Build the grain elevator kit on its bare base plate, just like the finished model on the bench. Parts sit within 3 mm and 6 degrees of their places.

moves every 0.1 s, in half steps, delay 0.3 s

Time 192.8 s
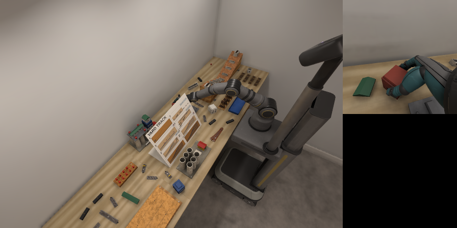C549 R486762497442578477469506595059t513505605i518582606m503572606e579680452

R501478502t500509500i500494501m500497499
R501454502t500510500i500493502
R503414501m500495499
R503380501t500509499i500496501m501492499
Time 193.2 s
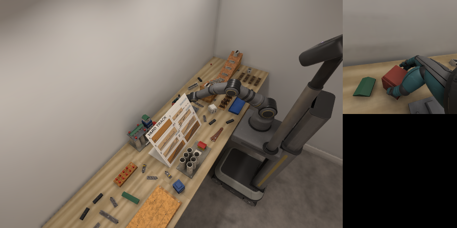C549 R486761497442578477469506595059t513507604i518585606m503572605e579680453

R502354499t500508499
R501344497500498500500
R503342486500496500500m500491499
R507344472500492500500i500499500
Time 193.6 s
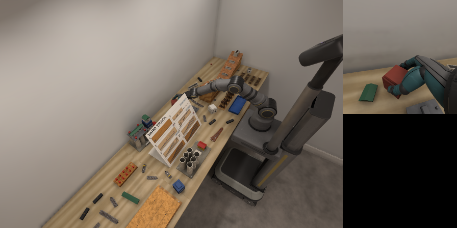C549 R486746497442578477470506595052t513510605i518578607m503573605e586671454

R510346458500488500500
R513350448500486500500
R513352439500484500500
R514358430500484500500
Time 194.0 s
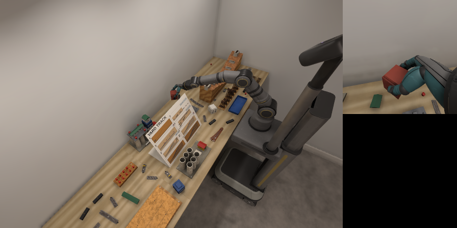C549 R486719494443578476467505594052t513510604i518577607m503572605e595661453

R518374412500482500500
R522396393499480498500
R525428373499478498500
R528456359500476500500
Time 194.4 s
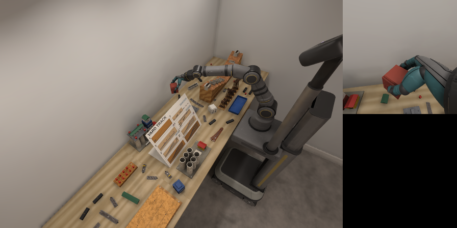C549 R489694483445578471459505591052t513510604i517577607m503572605e603655449

R529480350498476501500
R530494348498476501500
R529512350499476498500t498509500
R529530355500476500500
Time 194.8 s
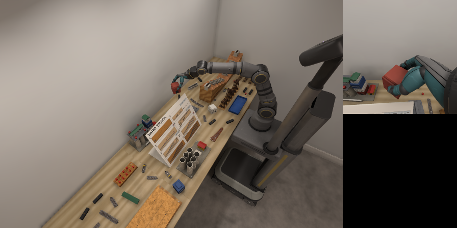C549 R493682460450579464447505585052t513510604i517577607m503572605e611650442

R526560366500478500500
R524588382500478500500
R518614406499480498500
R514630424499482498500
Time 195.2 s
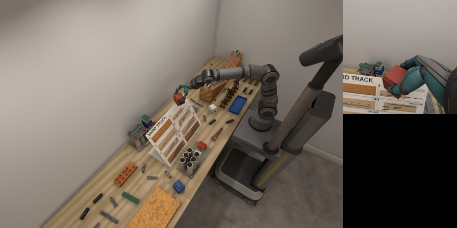C549 R498685434455579457436505576052t512510605i518577607m503572605e617648437

R512638436498484501500
R511634445498486501500
R511610455500488500500e463514488
R507578467499492498500
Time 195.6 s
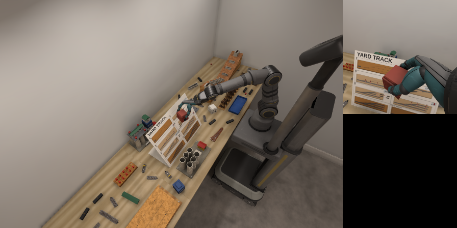C549 R501704417461579452427505568052t512510605i518577607m503572605e615648435

R504542483500496500500
hold
hold
hold
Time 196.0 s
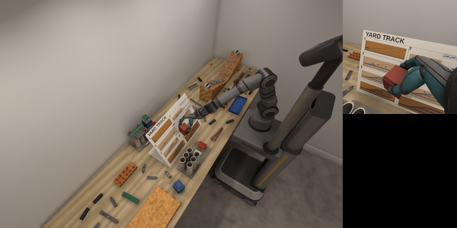C549 R503723409464579450423506563052t512510605i518577607m503572605e609651433

Rt501509499m501491499
hold
hold
hold
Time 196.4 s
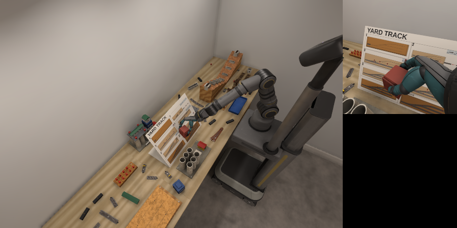C549 R503724408464578450423505563052t512510605i518577607m503572605e609651433

R500498504
hold
hold
hold
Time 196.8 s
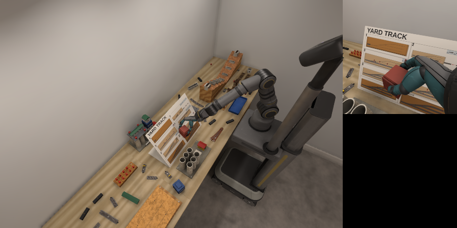C549 R503724408464579450423505563052t513510605i518577607m503572606e609651433

B500499500
B500492500
B501482500
B501478500
B501485500
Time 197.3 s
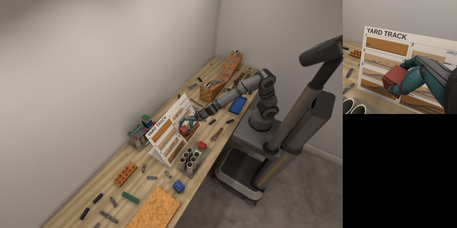C549 R503724409464579450423505563052t513510605i518577607m503572606e610651434

hold
hold
hold
hold
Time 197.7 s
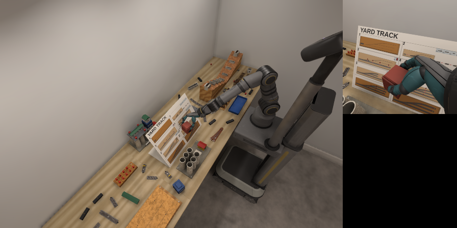C549 R507724415464578449423505563052t513510605i518577607m503572606e613651439

hold
hold
R503506486498496501500
R509512467499490503500
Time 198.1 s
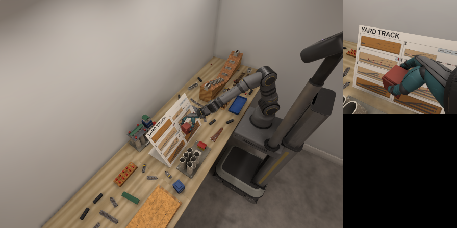C549 R507724414464578450423505563052t513510605i518577607m503572606e613651439

R519520442497482503500
R528524426498476505500
R536522425497474503500e514500448
R542512435497476503500e527498441
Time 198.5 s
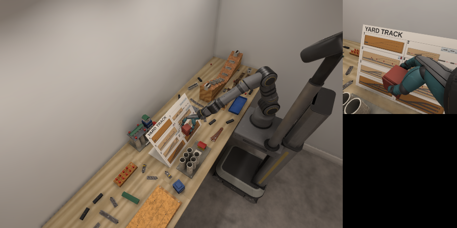C549 R508726409466578447420505559052t513510605i518577607m503572606e613651437

R546500451497480503500e537496452
R547494459497482503500e539494468
R546498463497484503500
R540536470496486501500
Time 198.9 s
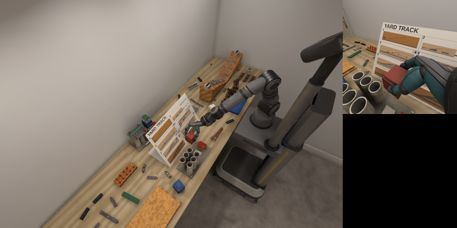C549 R515728397472576441412504547052t513510605i518577607m503572606e616651428

R533578481498490501500
R521612492
R509622501
R503606503
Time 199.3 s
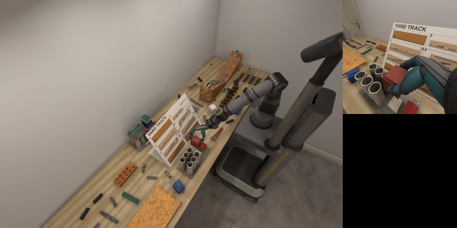C549 R522734391477575438408504539052t513510605i518577607m503572606e619652420

R501578504
R501542504
R501518504
hold
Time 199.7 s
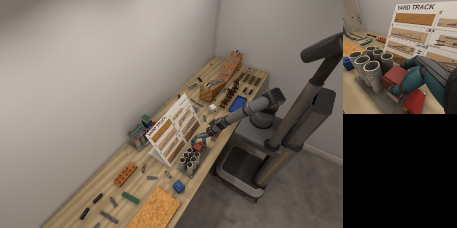C549 R523752390477575438408503538052t513510605i518577607m503572606e613662405

Rt499508500
hold
hold
R499506503499498503500e500512487
